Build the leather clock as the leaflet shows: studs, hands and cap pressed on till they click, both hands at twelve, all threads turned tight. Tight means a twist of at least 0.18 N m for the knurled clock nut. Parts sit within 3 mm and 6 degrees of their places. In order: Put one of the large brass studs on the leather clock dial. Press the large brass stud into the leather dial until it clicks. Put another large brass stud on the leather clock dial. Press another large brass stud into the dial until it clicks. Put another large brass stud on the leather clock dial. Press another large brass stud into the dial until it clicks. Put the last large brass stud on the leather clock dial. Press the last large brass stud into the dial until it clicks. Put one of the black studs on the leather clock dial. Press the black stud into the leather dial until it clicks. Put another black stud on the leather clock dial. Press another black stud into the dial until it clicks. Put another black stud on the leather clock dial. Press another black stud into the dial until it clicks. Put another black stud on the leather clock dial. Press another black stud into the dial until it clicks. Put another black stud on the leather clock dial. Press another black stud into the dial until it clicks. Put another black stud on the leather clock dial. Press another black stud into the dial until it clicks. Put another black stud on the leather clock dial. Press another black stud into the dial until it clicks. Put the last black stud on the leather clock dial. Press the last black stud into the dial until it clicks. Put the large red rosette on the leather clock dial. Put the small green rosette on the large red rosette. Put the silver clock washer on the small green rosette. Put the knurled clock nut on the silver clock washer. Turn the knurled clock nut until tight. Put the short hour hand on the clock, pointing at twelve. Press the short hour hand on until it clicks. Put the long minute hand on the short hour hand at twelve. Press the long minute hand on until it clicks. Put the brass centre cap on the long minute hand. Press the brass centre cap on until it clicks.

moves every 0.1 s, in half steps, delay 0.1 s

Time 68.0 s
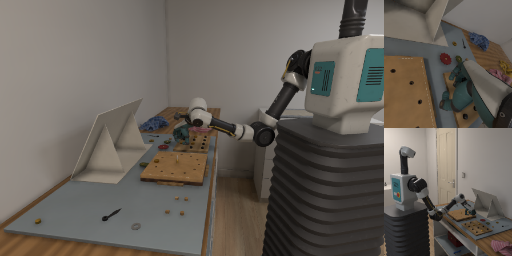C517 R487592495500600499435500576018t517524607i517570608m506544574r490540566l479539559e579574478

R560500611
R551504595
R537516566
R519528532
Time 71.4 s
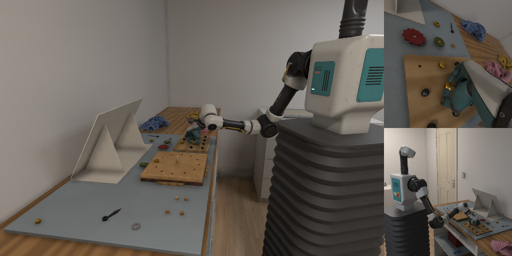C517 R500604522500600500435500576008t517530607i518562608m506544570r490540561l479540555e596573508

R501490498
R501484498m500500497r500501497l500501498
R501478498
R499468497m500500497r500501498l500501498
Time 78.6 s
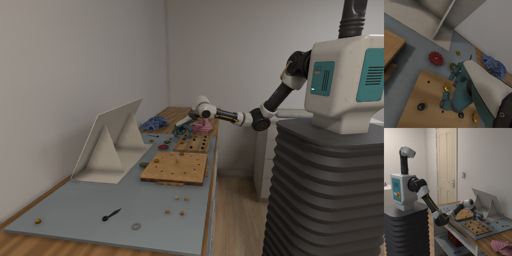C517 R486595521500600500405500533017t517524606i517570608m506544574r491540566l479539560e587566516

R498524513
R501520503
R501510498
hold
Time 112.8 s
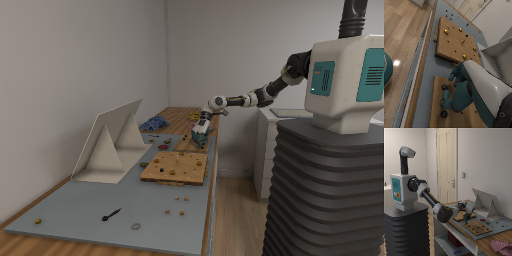C517 R513600504500600500451500413014t518526606i517567608m507544574r490540566l478539559e599542545

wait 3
R499498497
hold
hold
R499496497
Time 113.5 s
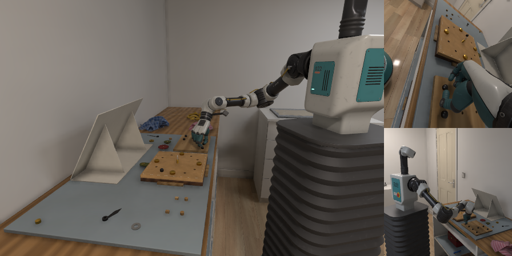C517 R513600504500600500451500413014t518526606i517567608m507544574r490540566l478539559e600542545

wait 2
R498508499
R497520498t500505500i501495500
R498524496
R499518497i501495500
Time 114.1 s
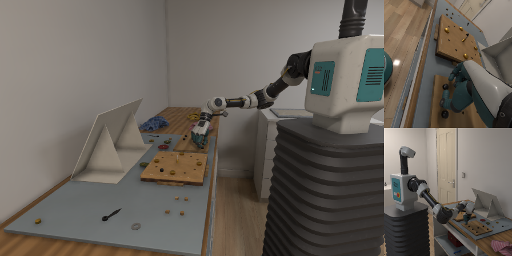C517 R512602504500600500451500413013t518527606i517566608m507544574r490540566l478539559e599545543

R501508498t500502500i500495500
Ri500495500
Rt500502500i500495500
Ri500498500
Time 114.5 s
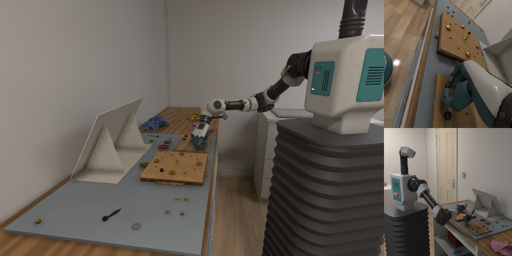C517 R512604504500600500451500413005t518531607i518560608m507544574r490540566l478539559e600547541

R501500498t500501499i500499499
Rt501503498i501497498m500500498r500500498l501500498
Rt501505497i501495497m500500497r500500497
Rl501501497
Rt500505498i501493498m500500497r500500497
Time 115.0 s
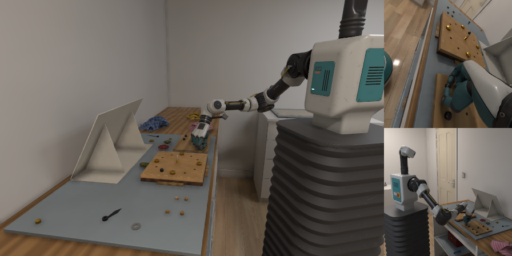C517 R512604504500600500451500413003t518533606i518559607m507544572r490540564l479539558e600548541

R501498498m500500497r500500497l500500498
Rm500500497l500500498
R501496498m500500497r500500497l500500498
R501492498
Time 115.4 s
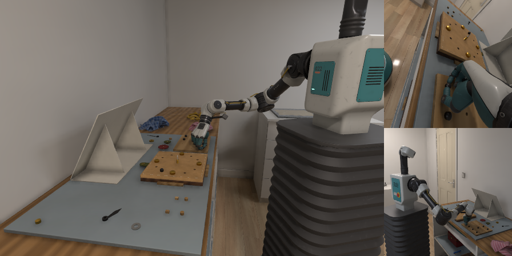C517 R512604504500600500451500413003t518533606i518559608m507544569r490540561l479540555e600547541

R501486498m500500497r500501497l500501498
R499480497
R501468498i501493496m500500497l500501498
R501450498m500501498r499501498
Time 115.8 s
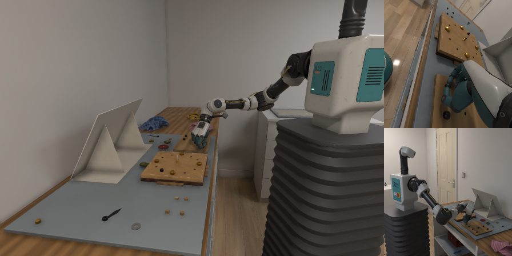C517 R512603504500600500451500413003t518533606i518558608m507544566r490541558l479541553e600546543

R492432490
R478418473
R464430454m500501499r500502499
R452460439
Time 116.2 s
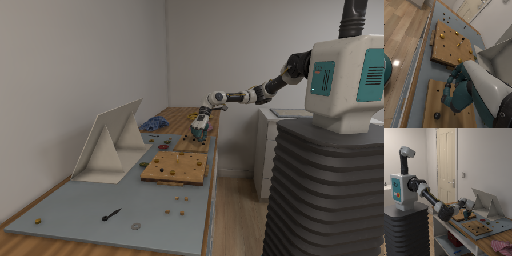C517 R511591503500600500451500413003t518533606i518558608m507545563r490541556l478541551e597538547

R443486430
R436496420
R426498409
R419498399
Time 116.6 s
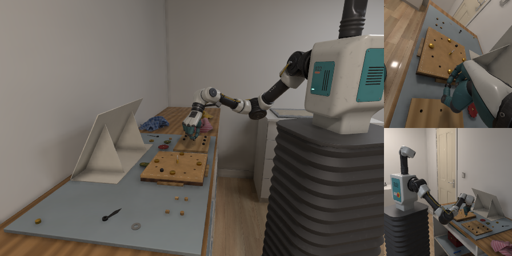C517 R500586490500600500451500413004t518533606i518558608m507545562r490543556l478541551e585557527

R417496395
R418496393
R416496392
R417496395
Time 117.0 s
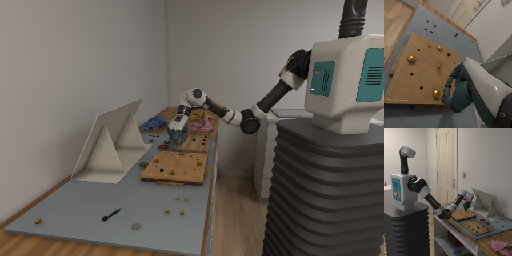C517 R483586470500600500451500413004t518533606i518558608m507545562r490543556l478541551e567564495

R417496398
R426504409
R441516426
R464530454
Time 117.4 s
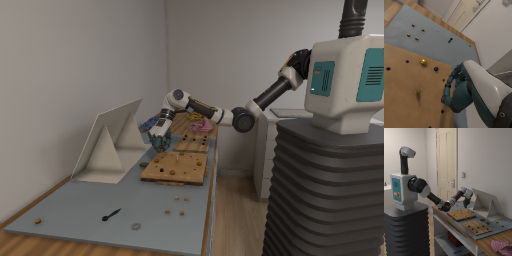C517 R467586450501600500452500412004t518533606i518558608m507545562r490543556l478541551e553555473

R483538479
R497536498
R501524503
R502512501
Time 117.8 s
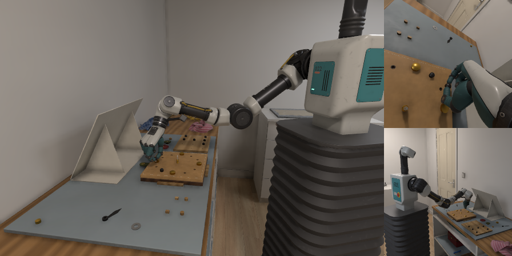C517 R462593444500600500452500412004t518533606i518558608m507545562r490543556l478541551e550551468

hold
hold
hold
hold
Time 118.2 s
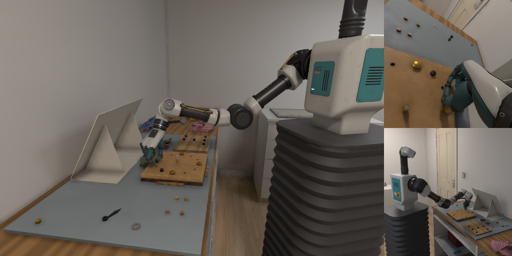C517 R462595445500600500451500413004t518533606i518558608m507545562r490543556l478541551e550551468

hold
R503496499
R504496501
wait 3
R502504497
R503512495
